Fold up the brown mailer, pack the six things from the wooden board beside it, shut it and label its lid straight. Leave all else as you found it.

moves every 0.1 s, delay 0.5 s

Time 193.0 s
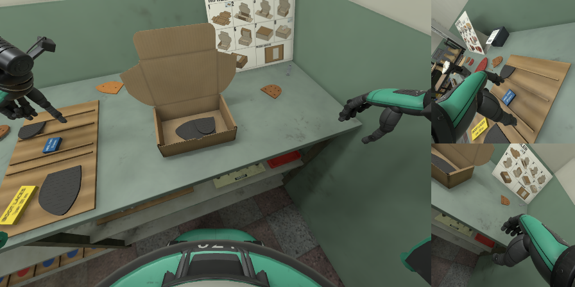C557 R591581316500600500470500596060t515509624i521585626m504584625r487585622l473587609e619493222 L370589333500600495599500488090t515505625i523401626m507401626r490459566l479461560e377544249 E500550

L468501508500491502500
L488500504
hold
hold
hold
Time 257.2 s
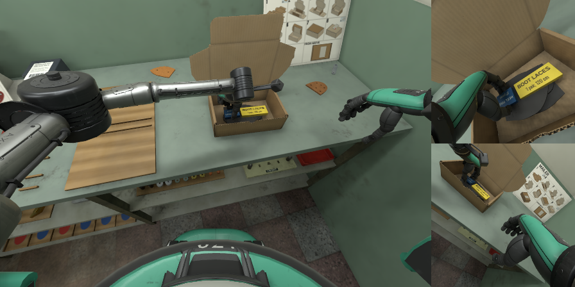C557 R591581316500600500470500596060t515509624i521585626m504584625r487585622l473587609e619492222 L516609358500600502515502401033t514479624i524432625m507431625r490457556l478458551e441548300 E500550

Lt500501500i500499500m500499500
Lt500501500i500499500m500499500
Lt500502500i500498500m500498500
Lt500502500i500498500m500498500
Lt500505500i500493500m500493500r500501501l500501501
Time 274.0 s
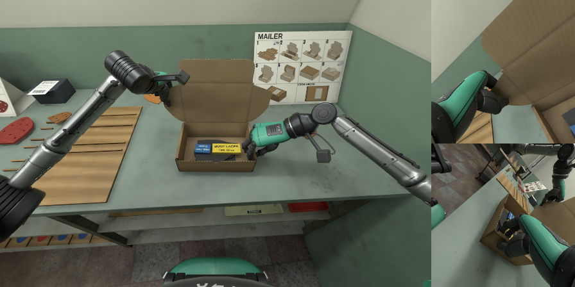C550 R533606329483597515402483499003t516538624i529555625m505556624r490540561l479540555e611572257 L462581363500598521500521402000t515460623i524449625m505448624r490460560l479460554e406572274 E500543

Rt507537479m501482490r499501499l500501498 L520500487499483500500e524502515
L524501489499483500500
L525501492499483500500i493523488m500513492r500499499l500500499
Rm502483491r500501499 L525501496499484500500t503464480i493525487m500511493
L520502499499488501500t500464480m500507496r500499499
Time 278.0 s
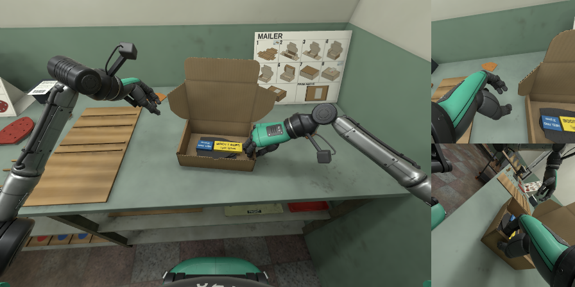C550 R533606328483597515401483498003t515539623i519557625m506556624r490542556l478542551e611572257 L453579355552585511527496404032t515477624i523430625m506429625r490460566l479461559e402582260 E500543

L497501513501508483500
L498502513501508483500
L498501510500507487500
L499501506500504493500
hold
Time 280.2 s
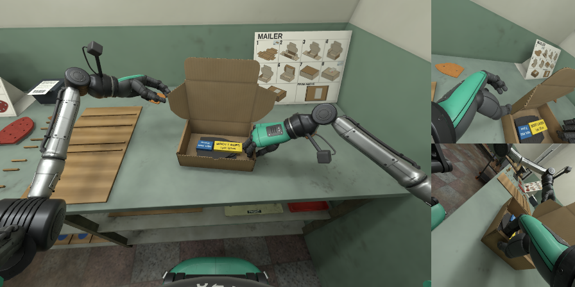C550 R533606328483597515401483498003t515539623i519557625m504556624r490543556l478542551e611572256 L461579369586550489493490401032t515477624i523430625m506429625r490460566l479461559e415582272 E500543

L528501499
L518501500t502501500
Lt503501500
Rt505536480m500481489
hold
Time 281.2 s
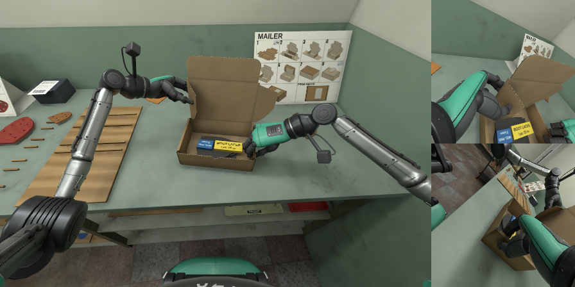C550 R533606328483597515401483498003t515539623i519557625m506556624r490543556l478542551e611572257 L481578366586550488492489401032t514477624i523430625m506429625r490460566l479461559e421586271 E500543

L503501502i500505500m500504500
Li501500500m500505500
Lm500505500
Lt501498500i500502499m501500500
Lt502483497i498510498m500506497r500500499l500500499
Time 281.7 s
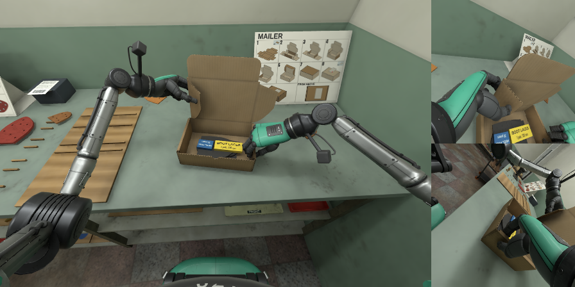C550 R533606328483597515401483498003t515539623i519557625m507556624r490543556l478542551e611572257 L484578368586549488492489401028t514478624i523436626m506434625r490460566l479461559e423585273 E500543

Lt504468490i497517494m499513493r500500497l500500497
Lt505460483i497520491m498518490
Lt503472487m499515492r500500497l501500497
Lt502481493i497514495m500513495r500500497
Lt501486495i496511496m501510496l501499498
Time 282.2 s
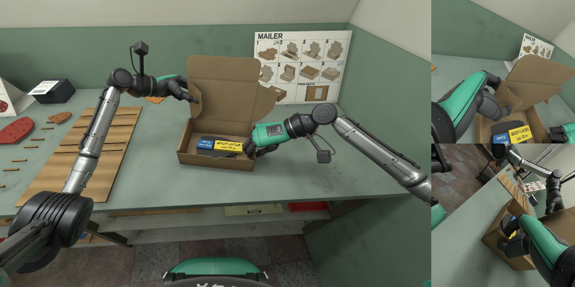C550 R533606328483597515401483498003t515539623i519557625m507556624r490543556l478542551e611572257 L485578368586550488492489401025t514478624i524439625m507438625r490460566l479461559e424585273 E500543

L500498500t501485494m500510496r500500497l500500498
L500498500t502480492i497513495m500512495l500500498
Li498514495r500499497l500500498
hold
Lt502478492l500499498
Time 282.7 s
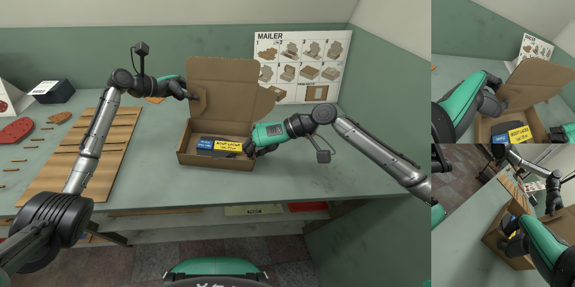C550 R533606328483597515401483498003t515539623i519557625m507556624r490543556l478542551e611572257 L485579368586549488492489401002t515464622i523447623m505446623r490460561l479461555e424585273 E500543

Lr499499499
Lt500488496i498506497m499506497r500500499l500499500
Lt500500499i499500500m499500500r500500501l500501501
Lt500501500i500499500m500499500l500501501
Lt500501500i500498500m500498500
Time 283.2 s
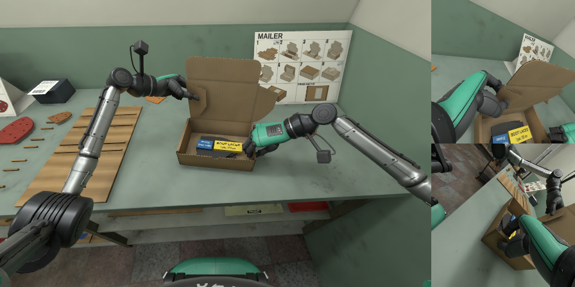C550 R533606328483597515401483498003t515539623i519557625m507556624r490543556l478542551e611572256 L485578368586550488492489401002t515465623i523449624m508447624r490459557l479460552e423585273 E500543

Lt501501500i500498500m501498500
Lt501502500i500498500m500498500
Lt501508500i501487500m500488500r500500502l501500502
Lt501516501i500482500m499480500r500501504
Lt501517501i500478499m498482500l500501505
Lt501514500i500490500m499492501r500500504
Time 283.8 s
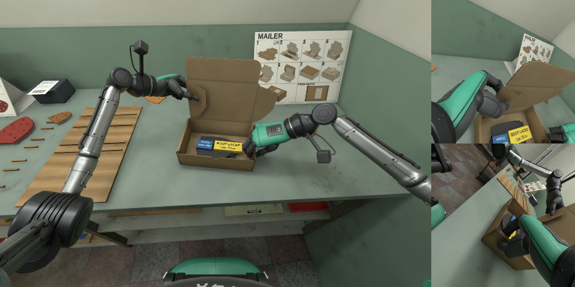C550 R533606328483597515401483498003t515539623i519557625m507556624r490543556l478542551e611572257 L485578368586549488492489401008t514468623i523446625m508445624r490459558l478460552e423585273 E500543

Lt501508500i500498501m499499501r500499503l500500504
Lr500500502
Lt501501500i500502500m500501500r500500502
Lt501498501
Lt501496501r500500501
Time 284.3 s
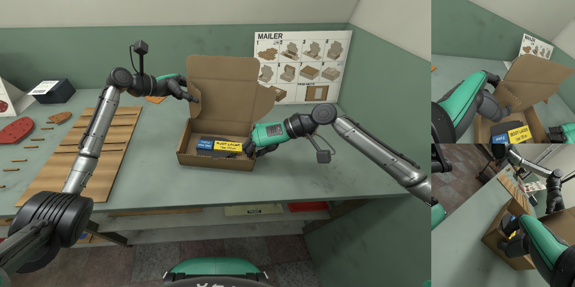C550 R533606328483597515401483498003t515539623i519557625m507556624r490543556l478542551e611572257 L485578368586549488492490401046t515486624i524424625m507425624r490460562l478461556e423585273 E500543

Lt500495500
Lt500495500
Lt500495500
Lt500496500
Lt499496500
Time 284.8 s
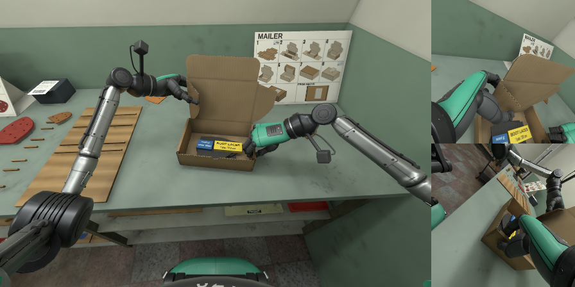C550 R533606328483597515401483498003t515539623i519557625m507556624r490543556l478542551e611572257 L485578368586549488492489401050t515491624i524426625m507425625r490459565l478461559e423585273 E500543

Lt499496500
hold
hold
hold
L496501499
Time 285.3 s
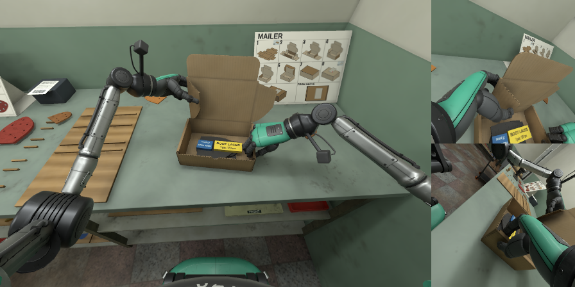C550 R533606328483597515401483498003t515539623i519557625m507556624r490543556l478542551e611572257 L485578368586549488492489401045t516486624i524426625m507425625r490459566l479461559e423585273 E500543

L490500494
L480500493
L469499495
Rt505535481i500480491m498481488 L459500498t500495500i500501500m500502500
L452500497t500492499i500503500m500504499r500500498l500500498
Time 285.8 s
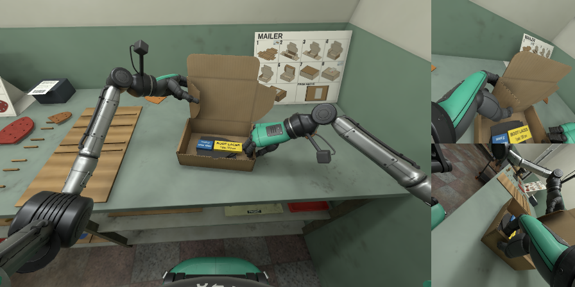C550 R533606328483597515401483498003t515539623i519557625m507556624r490543556l478542551e611572257 L485578367586549488492489401043t515483625i524426625m507425625r490459566l479461559e423585273 E500543

L460500497t500499500i500500501m499500500r500500501l500500501
L479500499i500499500m500498500
hold
L501500501t500502500m500499500
hold
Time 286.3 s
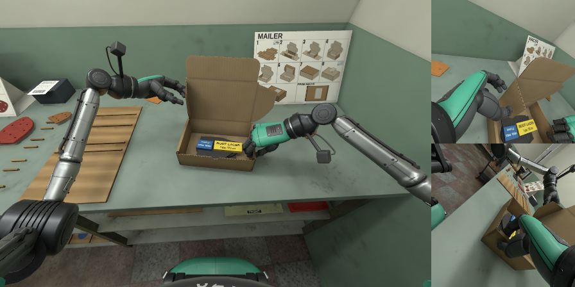C550 R533606328483597515401483498003t515539623i519557625m506556624r490543556l478542551e611572257 L468578365586549488492490401036t515478624i524427625m507427625r490459565l478461559e415585268 E500543

hold
Rt502519493i501488496m500490495 L498501496505506503500
R499504499499501500500t500501500i500500501m500499500 L496501491510511505500
R499485500499504500500t500499500i500501500m500501500 L495502489512514506500
R500465500499508500500t500499500i499501500m500501500 L495502488512514506500
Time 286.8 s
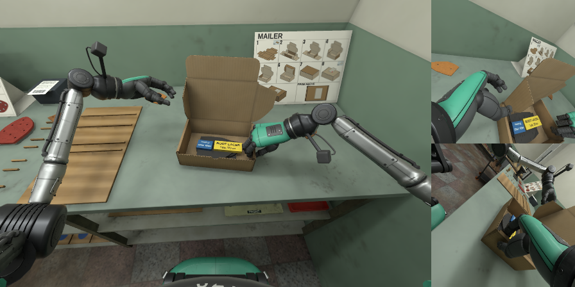C550 R533606328483597515401483498003t515539623i518557625m506556624r490543556l478542551e611572257 L463577364586549488492490401040t515481624i524426625m506425625r490459566l478461560e413585267 E500543

R504456502500512501500t500499499i499502499m500501499 L495501487512514506500
R509463501499514501500t500499499i499502499m500502499 L495500486512514506500
R513477502498516501500t500490500i501509500m500508500r500499504l500499503 L496501486511514506500
R516487504497518501500t500485501i501515501m500514501r500499503 L496501487511514506500
R518492505497519501500t500486501i503513501m500512501r500498506l501498506 L496502488512514506500
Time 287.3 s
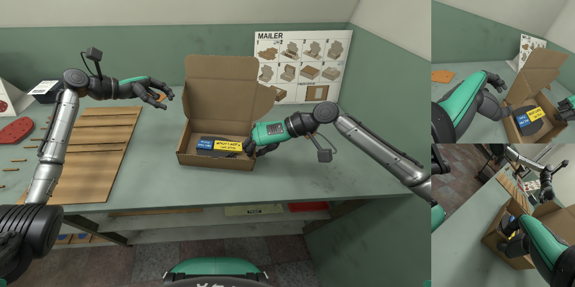C550 R533600328484598515401483504008t515536624i518559625m506559625r490543556l478542551e612570256 L461578359579558482475503403040t515481624i524426625m506425625r490459566l478461560e412584266 E500543

R518492505497519501500i502507500r500499504l500499503 L496501487512514506500
R517492504497519501500i504501500l500500503 L496501487511514506500
R517491504497519501500i503500500r500500502l500500502 L496501487511514506500
R517491505497519501500r500500502e510483490 L496502487512514506500
R518492506497519501500r500500502 L497502487512514506500
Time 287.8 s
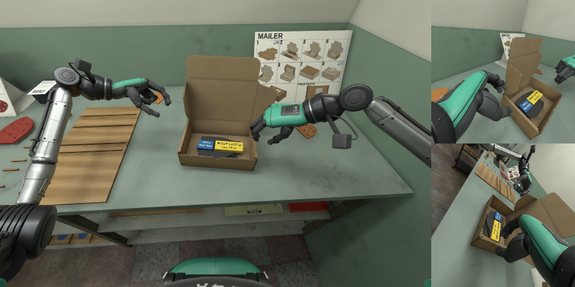C550 R539588330487598516407483533034t515523624i520573626m506572625r490541560l478540555e618563252 L458579352567571477451519415040t515481624i524426625m506425625r490459566l478461560e410583266 E500543

R518492505497519501500r500500502l501500501 L503504488512514506500
R517492504497519501500 L509505490512514506500
R517491505498519501500 L512507492512514506500
R516492507498519501500r500500501l500499501 L513507493511514506500
R512495513499519500500 L513507492512514506500
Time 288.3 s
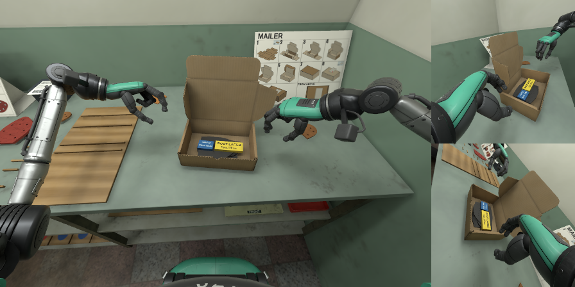C550 R549584332490599514424484563040t515519624i524574625m506574625r490541564l478540558e623556247 L455581346553582479430528435040t515481624i524426625m506425625r490459566l478461560e408582265 E500543

R506496520500519500500 L513507492512513506500
R502497524502519500500 L512508492512513506500
R501498525502519500500 L512508492512514506500
R501498525502519500500 L512507492512514506500
R501497526503519500500 L513507492512513506500
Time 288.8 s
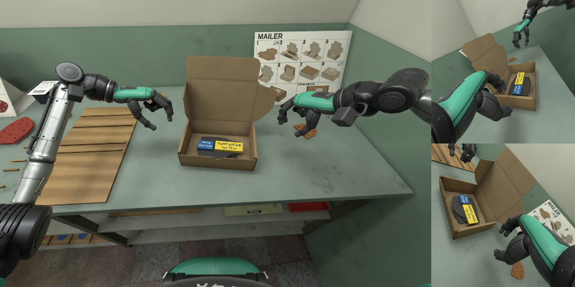C550 R557580336493599513450485585040t515519624i524574625m506574625r490541566l479539560e625552245 L461584342539591486413531461040t515481624i524426625m506425625r490459566l478461560e409582266 E500543

R501497526503519500500 L513507492512513506500
R500498526503519500500 L513508491511514505500
R496499525502518500500 L511512492511513505500
R489500522502516500500 L510519493510511505500
R472502516502510500500 L506533496506506503500
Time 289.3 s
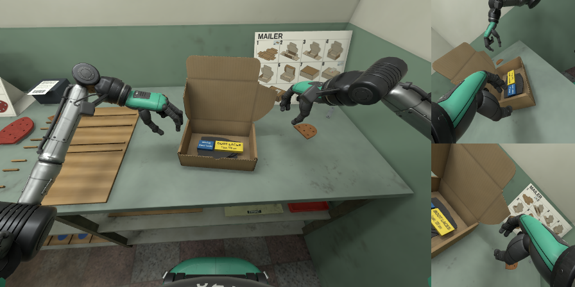C550 R558579349497598517482483597040t515519624i524574625m506574625r490541566l479539560e618561255 L466589338526597499404526489040t515481624i524426625m506425625r490459566l478461560e410583266 E500543

R459505509501504499500 L502542499
R467504503 L500532499
R486501501 L499513499
hold
R501500499
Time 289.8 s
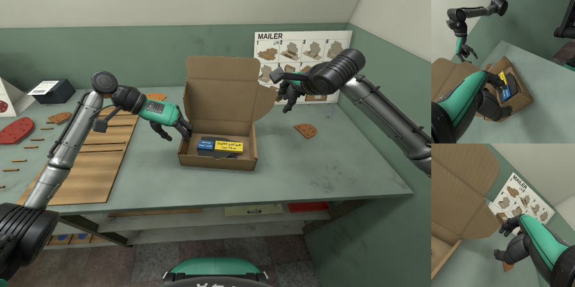C550 R554579361502598521510479597040t515519624i524574625m506574625r490541566l479539560e605568268 L472598335519598512402517513040t515481624i524426625m506425625r490459566l478461560e410585264 E500543

L501499500
R499500500
R498500500
R498500500
R499500500
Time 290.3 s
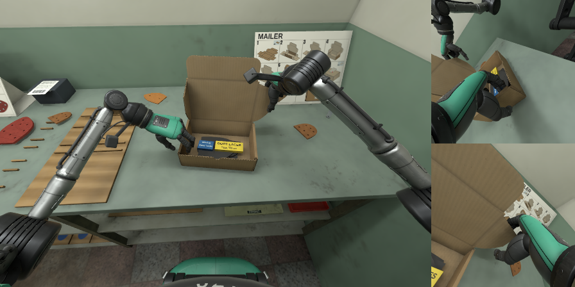C550 R546580362503598521511479597040t515519624i524574625m506574625r490541566l479539560e600570273 L471606335519597512402517513040t515481624i524426625m506425625r490459566l478461560e411587262 E500543

hold
hold
Rt500505500i500495500m501495500 Lt500495500i500505500m500505500
hold
Rt500505500i500495500m500495500 Lt500495500
Rt500504500i500495500m500495500 Lt500496500i500504500m500505500
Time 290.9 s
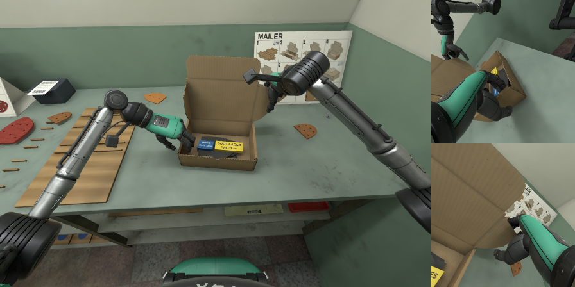C550 R545580362503598521510479597040t515519624i524574625m506574625r490541566l479539560e599570273 L472606335519597512402517513040t515481624i524426625m506425625r490459566l478461560e411587262 E500543

Rt500504500i500495500m500495500 Lt500496500i500504500
Rt500504500i500494500m500495500 Lt500496500i500504500m500505500
Rt500504500i500494500m500495500 Lt500496500i500505500m500505500
Rt500504500i500494500m500495500 Lt500496500i500505500m500505500
Rt500504500i500494500m500495500 Lt500496500i500505500m500505500
Rt500504500i500494500m500495500 Lt500496500i500505500m500505500
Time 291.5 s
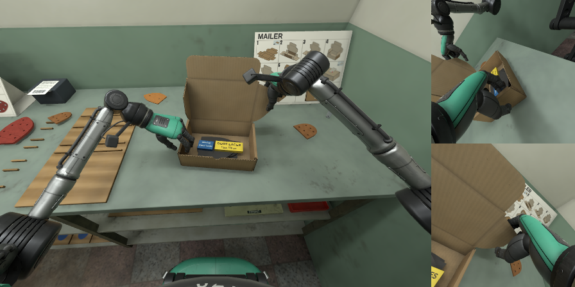C550 R545580362503598521510479597026t515526624i524567626m506566625r490541566l479539560e599570273 L472606335519597512402517513027t515474624i524432625m506432625r490459566l478461560e411587262 E500543

Rt500505500i500499500m500495500 Lt500495500i499500500m501500500
Rt500505500m500494500 Lt500495500i500499500m500499500
Rt500505500m500499500 Lt500495500
Rt500505500 Lt500495500
Rt500505500 Lt500495500
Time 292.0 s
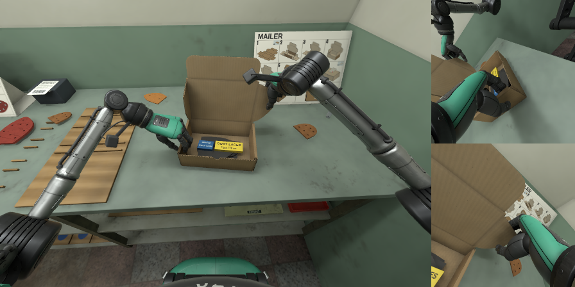C550 R545580362503598521510479597012t515532624i524558626m506559625r490541566l479539560e599570273 L472606335519597512402517513014t515468624i524439626m506439625r490459566l478461560e411587262 E500543

Rt500505500 Lt501486495i499508498m500507497r500500498l501500498
Rt501509497i499494498m499493497r500500499l500500499 Lt503472486i497515494m499514493r500500497
Rt502519491i498488496m499488494r500500497l501500497 Lt505462477i496521491m499520490l501500497
Rt503526486i497485494m499484491 Lt505464478i497519491r500500497
Rm499485492r500500497l501501497 Lt506464478i497520491m499519490r500500497l500500497
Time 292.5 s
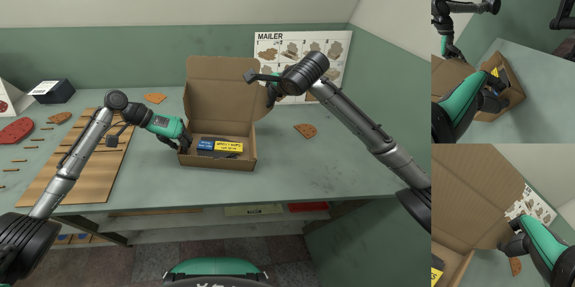C550 R545580362503598521510479597003t515539625i524558626m507556626r490541566l479539560e599570273 L472606335519597512402517513009t515462625i524439626m506439626r490459566l478461560e411587262 E500543

Rt503526487m497485492r500500497l501500497 L500502500
Rl500500498 L500507500t505464479r500500497l500500498
R499499497500502500500r500500497l500500498 L500509499l500499498
R498499492500507500500 Lr499500497l500499498
R495498488500511500500r500501497l500501498e495501504
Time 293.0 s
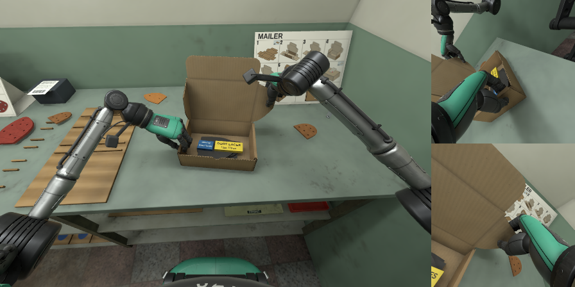C550 R545580362503598521510479597000t516542623i523555625m510554625r490541563l479539557e599570273 L472606335519598512402517513003t515459624i524441625m506441625r490459563l479461557e411587262 E500543

R492498486500514500500t503528486i498486494m496484492l500501498 Lr500499498l500499498
R488498485500516500500t504532483i497484493m496483491r499501498
R483499486500517500500t505535480i496482492m497481489r499501498l500501499
R479500488499517500500t505536478i496481490l500501499 Lt505464479r500499499l500499499
R476501491499517500500t505535479i497478490r500502499l500501499
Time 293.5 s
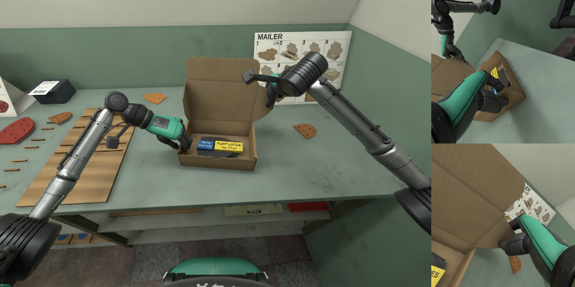C550 R545580360504598521517479596000t516542624i523555625m509554625r490540559l479539554e598571274 L472607335519597513402518513003t515459623i520441625m508441624r490460559l479460553e411587262 E500543

R476500495499516500500i499476488e474492521
R477500498499513500500t503534479i498474488m499485491e487472525 Li501519492r499499499
R479501500499510500500t499534479m499490493e502443530
R488502501498507500500t496534479i495474488m500494496e507443524 L502509499499501500500
R497502500498504500500t494534479i495475488m499496498e505466512 L502509498
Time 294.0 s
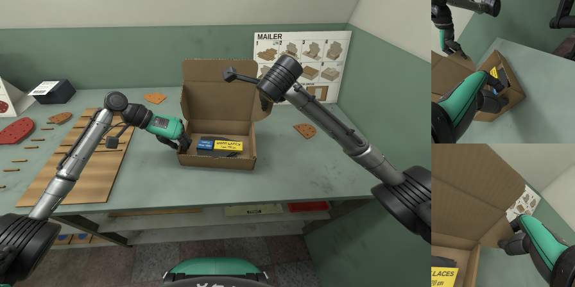C550 R539579353509598520544478587000t516544623i519558626m505552624r490542556l478541551e587573280 L471607336519597513402517513003t515460623i519442624m508442624r490458557l478458551e411587262 E500543

Rt493534479i494472486m499497498
hold
Rt492533480i494472487m499496498
Rt493532481i495475489m499497499 Lt503462478i494517492m496515492
Rt495516493i497487496m500498500
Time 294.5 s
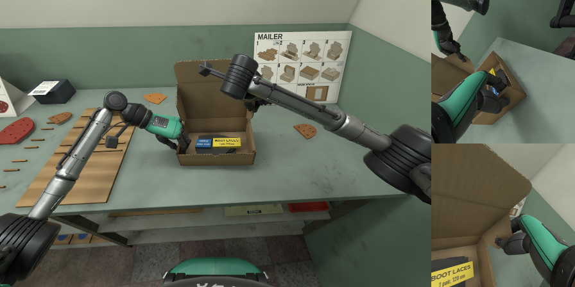C550 R531579352513598517561478576000t524544623i524560627m507545621r490543556l478541551e586554291 L471607336519597513402518512003t518461624i526442625m509443623r490457556l478458551e411587262 E500543

Rt501499500i501500500m501500500
Rt501498500i502501500m500501499
Rt500498500i501501500m501502500
Rt499498500i501501500m501503500
Rt499497500i501502499m501504500
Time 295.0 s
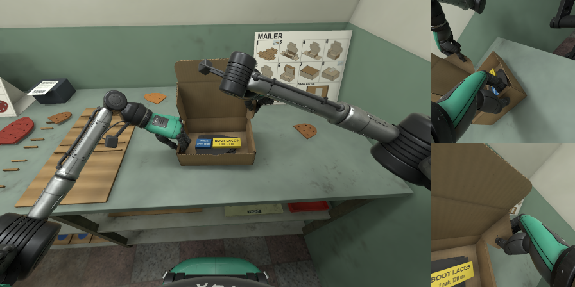C550 R531579352513598517562479576000t522545623i522561626m506546622r490543556l478541551e586553291 L471606336519597513402517512003t518461624i525442625m510443624r490457556l478458551e411587262 E500543

Rt495488501i501506499m502513502r500499502l500499501
Rt492481501i500511498m501518503r500498506l501498505
Rt493485501i500510498m500516503r500499504l500499504
Rm500510501r500497504l500499503
Rt498498500m498505500r500498504l500500502
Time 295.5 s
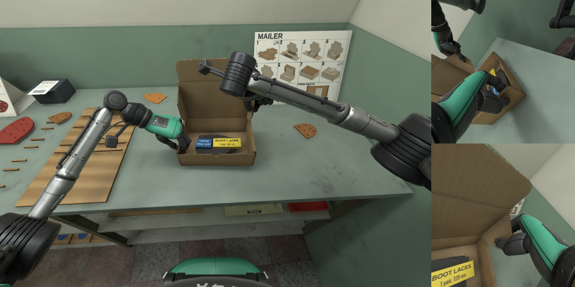C550 R531579352513598516561479576000t525542623i524564627m507548622r490543556l478541551e586553291 L471606336519597513402517513003t518460624i524442625m510443624r490457556l478458551e411587262 E500543

Rm498502500
R509500500500497504500t499500500i500498500l501500502
R523499499501494510500i500497500r500500502
R532498498502492515500t499500500i500496500l500500502
R531498498502491517500r500501501l500500502 Lt503464479i496520491m495518491
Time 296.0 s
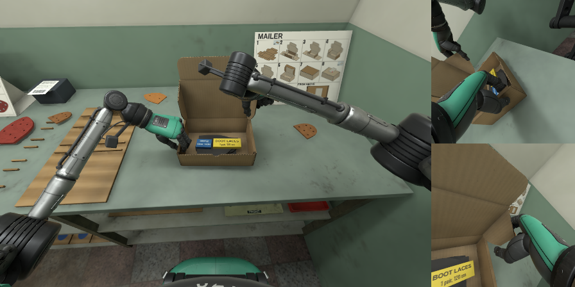C550 R531579352513598516561479576034t517524624i524577624m508569625r490540562l478540555e586553291 L471606336519597513402517513003t518460624i524442625m510443624r490457556l478458551e411587262 E500543

R526500499502491517500i499497501r500501501
R523501500502492517500i500498501
R522501500502492517500
R522501500502491517500i500497500
R521501500502491517500
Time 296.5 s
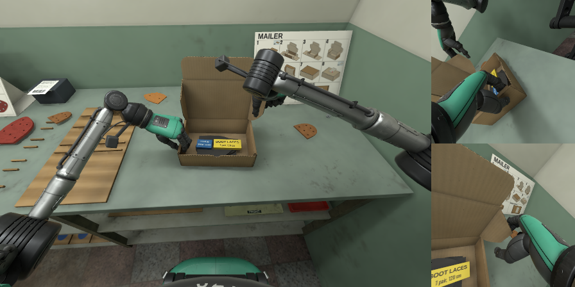C550 R539578351496598519557487581034t515524624i524575624m506570625r490539566l478539558e602555280 L471607336519597513402518513003t518460623i524441625m510442624r490457556l478458551e411587262 E500543

R520501501502491518500
R516501504501491518500
R511502508501491517500
R506502511502492517500
R505501512502492517500
